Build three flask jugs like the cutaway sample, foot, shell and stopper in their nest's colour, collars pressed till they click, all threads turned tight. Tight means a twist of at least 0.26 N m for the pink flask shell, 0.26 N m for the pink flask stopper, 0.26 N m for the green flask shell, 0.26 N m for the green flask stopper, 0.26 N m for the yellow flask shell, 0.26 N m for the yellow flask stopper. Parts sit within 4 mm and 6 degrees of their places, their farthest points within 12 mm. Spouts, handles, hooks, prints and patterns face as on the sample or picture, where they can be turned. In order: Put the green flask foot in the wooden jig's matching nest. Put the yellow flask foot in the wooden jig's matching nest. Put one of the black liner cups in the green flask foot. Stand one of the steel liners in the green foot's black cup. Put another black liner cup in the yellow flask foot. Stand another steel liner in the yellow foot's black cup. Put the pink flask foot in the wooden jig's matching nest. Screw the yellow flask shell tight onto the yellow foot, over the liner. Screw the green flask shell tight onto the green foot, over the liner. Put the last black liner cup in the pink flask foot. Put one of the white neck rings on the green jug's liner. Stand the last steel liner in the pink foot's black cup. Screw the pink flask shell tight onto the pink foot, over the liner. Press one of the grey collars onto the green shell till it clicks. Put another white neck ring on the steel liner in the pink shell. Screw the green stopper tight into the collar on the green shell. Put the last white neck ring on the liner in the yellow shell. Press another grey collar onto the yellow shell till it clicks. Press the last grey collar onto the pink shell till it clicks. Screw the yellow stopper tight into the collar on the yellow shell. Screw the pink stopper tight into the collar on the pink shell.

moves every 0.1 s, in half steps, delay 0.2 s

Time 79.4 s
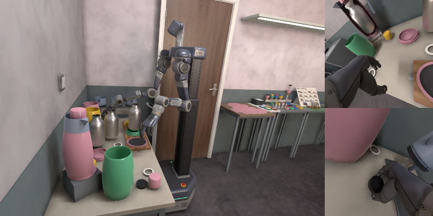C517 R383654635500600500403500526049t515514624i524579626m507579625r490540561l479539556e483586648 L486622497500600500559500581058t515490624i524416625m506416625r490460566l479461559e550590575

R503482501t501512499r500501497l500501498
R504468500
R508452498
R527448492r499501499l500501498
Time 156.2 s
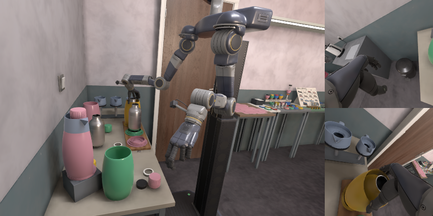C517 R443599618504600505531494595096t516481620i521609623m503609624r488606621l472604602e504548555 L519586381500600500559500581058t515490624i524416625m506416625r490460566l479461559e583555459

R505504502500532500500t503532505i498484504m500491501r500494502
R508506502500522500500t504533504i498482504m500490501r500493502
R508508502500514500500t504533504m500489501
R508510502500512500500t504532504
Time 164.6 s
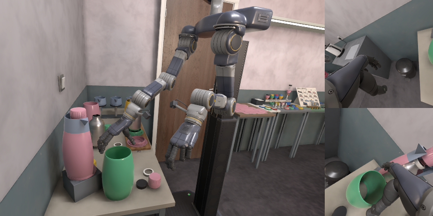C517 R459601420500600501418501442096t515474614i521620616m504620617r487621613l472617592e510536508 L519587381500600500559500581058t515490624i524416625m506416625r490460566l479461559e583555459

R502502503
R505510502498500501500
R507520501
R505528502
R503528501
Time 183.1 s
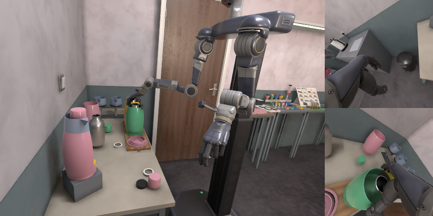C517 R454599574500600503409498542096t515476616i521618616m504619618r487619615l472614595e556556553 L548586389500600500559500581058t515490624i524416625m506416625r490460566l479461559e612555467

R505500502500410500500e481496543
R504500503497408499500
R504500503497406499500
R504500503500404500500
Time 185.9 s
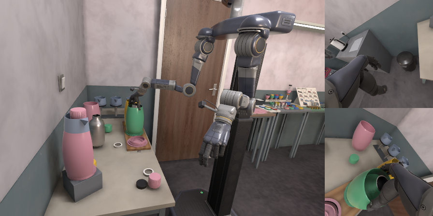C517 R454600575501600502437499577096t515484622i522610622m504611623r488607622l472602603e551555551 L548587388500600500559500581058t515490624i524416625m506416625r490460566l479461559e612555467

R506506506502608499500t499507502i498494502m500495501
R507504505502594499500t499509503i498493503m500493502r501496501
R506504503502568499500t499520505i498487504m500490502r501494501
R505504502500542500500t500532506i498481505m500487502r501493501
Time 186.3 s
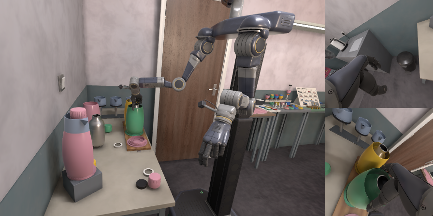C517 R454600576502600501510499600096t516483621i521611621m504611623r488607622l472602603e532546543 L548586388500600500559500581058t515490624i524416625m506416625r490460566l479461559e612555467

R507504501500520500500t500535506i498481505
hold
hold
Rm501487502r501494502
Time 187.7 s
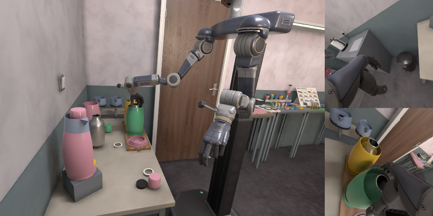C517 R455600576502600501530498596096t514476617i521619616m504618618r487616616l472613596e523539543 L548586389500600500559500581058t515490624i524416625m506416625r490460566l479461559e612555467

R501498497500408500500l500501499
R503498496500402500500
R503500496500402500500
R502500499500402500500
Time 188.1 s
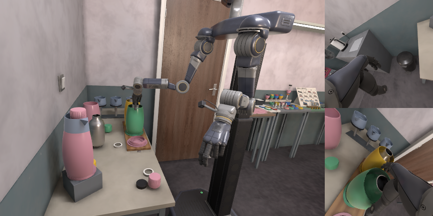C517 R454600575502600502470498595096t515476616i521618617m504619618r487619614l472613596e539550545 L548586389500600500559500581058t515490624i524416625m506416625r490460566l479461559e612555467

R502500499498404501500
R503498501499408503500
R504498500501412502500e525506536
R504500500500412500500e507502544
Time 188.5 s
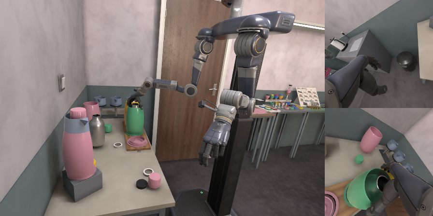C517 R455600574500600503413499550096t515476616i521617617m504619618r487619614l472613596e555556552 L548586389500600500559500581058t515490624i524416625m506416625r490460566l479461559e612555467

R504502500499412498500e491498544
R505500502498410501500
R506500503498408501500
R504498503500404500500
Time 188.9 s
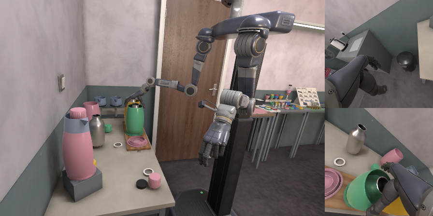C517 R455600574498600503401499484096t515476616i521617617m504619618r487619614l472613596e557556560 L548586389500600500559500581058t515490624i524416625m506416625r490460566l479461559e612555467

R504498503499402498500
R505498504499402498500
R505498504500406500500t500502501i500497502m500496503r500495503l500492506
R505498504500424500500t500511506i500489507m500488507r500487507l500491507
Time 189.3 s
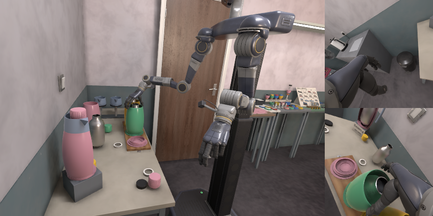C517 R456600574497600501437499422096t515476616i521617617m504619618r487619614l472613596e545552569 L548586389500600500559500581058t515490624i524416625m506416625r490460566l479461559e612555467

R505498504500448500500t500512507m500488507
R504498500500472500500t499505503i500496503m500501499r500497502l500501499
R503500496500494500500t499508502i500500498m500503497
R502502495499518498500t499519504i500495500m500500498
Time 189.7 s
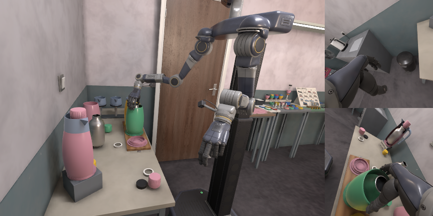C517 R456599575497600500482499402096t517480620i521609623m504608624r487607621l472604602e531544577 L548586389500600500559500581058t515490624i524416625m506416625r490460566l479461559e612555467

R501502497499538498500t500528505i500490501m500494501
R501502497498546501500i499489503
R500504496498550501500t500528504i499482505m500490503r500496502l500496503
R500506496498566501500t500527504
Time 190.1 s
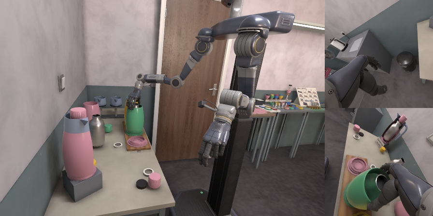C517 R456600575497600500466499406096t516486621i522610621m504611621r487610620l472608600e533545576 L548586389500600500559500581058t515490624i524416625m506416625r490460566l479461559e612555467

R498506497498584501500l500497502
R498508497498592501500i498483504r500495501
R496508497498594501500
R497510499500594500500
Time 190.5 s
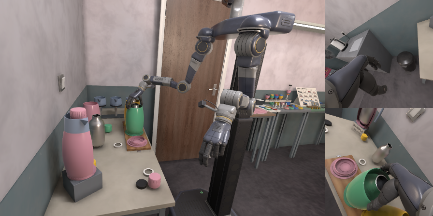C517 R456600574498600501423499436096t516485622i522609622m504610622r487608621l472603603e545552569 L548586389500600500559500581058t515490624i524416625m506416625r490460566l479461559e612555467

R496510500501592502500
R497510502499590503500e529506465
R497512504499588503500t499525503i499486504m501493502r501498501e510502460
R496512505501588502500t499515502i499490503m501495501e493498463
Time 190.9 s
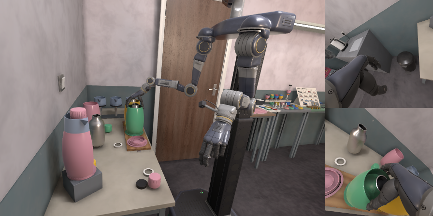C517 R455600574499600503400499500096t516486622i521609622m503610622r487607621l472603603e556556561 L549586388500600500559500581058t515490624i524416625m506416625r490460566l479461559e612555467

R496514505501590502500t498510501i499492503m501496501r501499500
R495514507501592502500t498505500i499493502m501496501r501497501
R496514509500592500500t499502499i499493502m501497501r501498501
R499514510500594500500t500507501i499488503m501494501
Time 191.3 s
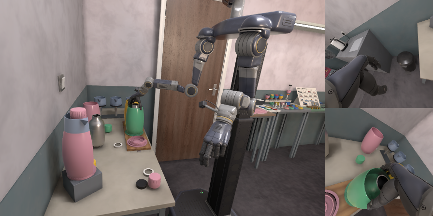C517 R455600574500600503422499562096t516487622i521611621m503612622r487609621l472603603e555556553 L549586388500600500559500581058t515490624i524416625m506416625r490460566l479461559e612555467

R500514509500594500500t501520504i499484505m501492502r501496501
R505512509500594500500t501528505i499481505m501491502r501495501
R507514508499594498500t503528505
R508514507499582498500t504529504i497480504m500490502l500501500
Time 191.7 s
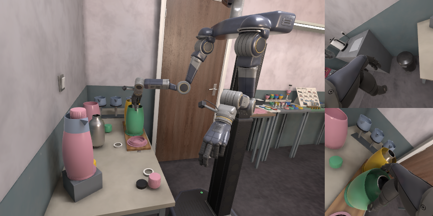C517 R454601575501600502480498598096t513484621i522609622m504610622r487607621l472603603e541551547 L548587388500600500559500581058t515490624i524416625m506416625r490460566l479461559e612555467

R507514505499562498500t506529504m499490502
R508512502499538498500t508528504i496479505
R510512501499518498500
Rt508528504
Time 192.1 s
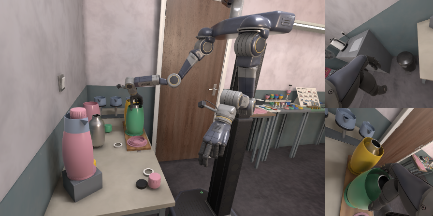C517 R454600576502600501531499595096t512486621i522609622m504611623r488608621l472603603e524540544 L548586388500600500559500581058t515490624i524416625m506416625r490460566l479461559e612555467

hold
Rt507523504i497479505m499490502r500495501
Rt503511503i498491503m500495501r500498501
R507510501t499500500i500501500m500501500r500501500
R507508501t499499499i500502499m500502499r500502499l500502499
R507506501t500498498i499502498m500503498r500503498l500503498
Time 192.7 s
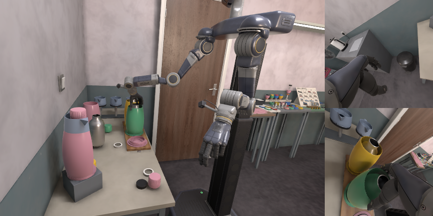C517 R454600576502600500533499594096t514486622i522610622m504612623r488609621l472603603e522539544 L548586388500600500559500581058t515490624i524416625m506416625r490460566l479461559e612555467

R505500502t500497498i499503498m500503497r500504497l500504497
R505494502t500493496i499506496m500506496r500508494l500508494
R504492503501502502500t500493496i499505497m499503498r500507495
R503492501t499495497i499502498l500506495
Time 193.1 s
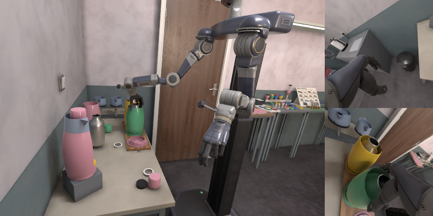C517 R455601576503600500534499594096t514483620i522614620m505615620r488612619l473605602e522539544 L548586389500600500559500581058t515490624i524416625m506416625r490460566l479461559e612555467

R503476501t501498499l500504497
R503454501l499504497
R503440501
R503436501l499503498
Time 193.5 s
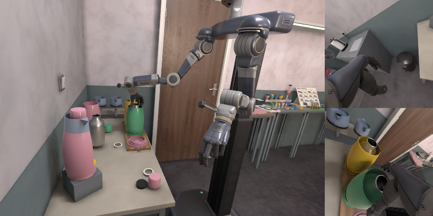C517 R455598576502600501535499594096t514476616i521618617m504618618r488619614l473611598e522539544 L548586389500600500559500581058t515490624i524416625m506416625r490460566l479461559e612555467

R503452501
R502478499
hold
R501500502
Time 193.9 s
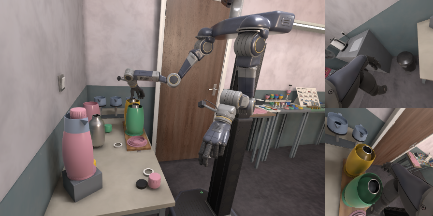C517 R455586576502600501535499594096t515476616i521618617m504618618r488619614l472615595e523539543 L548586389500600500559500581058t515490624i524416625m506416625r490460566l479461559e612555467

hold
hold
hold
hold
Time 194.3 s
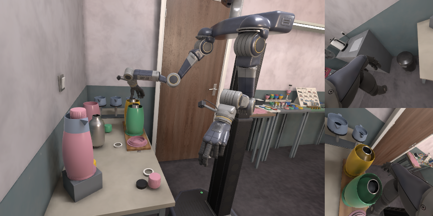C517 R455586576502600501535498594096t515476616i521618617m504618618r488619614l472614595e523539543 L548586389500600500559500581058t515490624i524416625m506416625r490460566l479461559e612555467

hold
R501500502
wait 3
Rt500501500i500499501
Rt500504502i501496503m501498501r500486504l500499501
Rt501508505i502491506m502494504r500449499l502472512
Rt501510506i502490506m502490506r501430476l505438503
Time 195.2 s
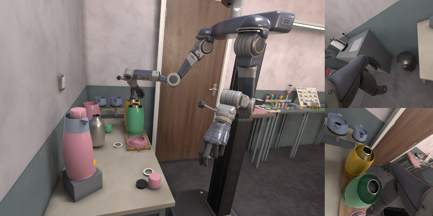C517 R455586576502600501535499594096t515476616i521617617m504618618r488618614l472614595e522539543 L548586389500600500559500581058t515490624i524416625m506416625r490460566l479461559e612555467

Rt502508505i501492505m502491506r502442451l507431472
Rt499505502m501494503r501474458l505457456
Rt499502501r501494480l502487466
Rr501499493l500499488
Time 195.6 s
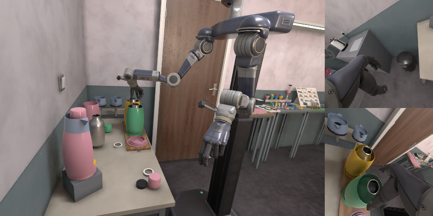C517 R455586576502600501535499594096t516487623i523607624m506608625r489542580l478543585e522539543 L548586389500600500559500581058t515490624i524416625m506416625r490460566l479461559e612555467

Rr501499496l501500498
Rr500500498l501500498 B501500500
Rr500500498 B508500500
Rl500500498 B520500500
